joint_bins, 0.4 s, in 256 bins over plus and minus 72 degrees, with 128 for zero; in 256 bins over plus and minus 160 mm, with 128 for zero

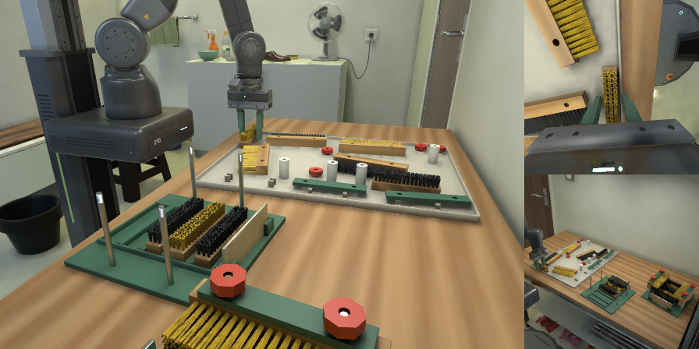R joints -29 43 122 0 15 118, 358 93 28, 0 0 -100, -100 -3 0, 37. Torso joints 434. Base. Camera 693 -799 301, -30 88 -38, 95 32 -1

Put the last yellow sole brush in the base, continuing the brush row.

128 128 128 128 128 128 35 128 128 128 128
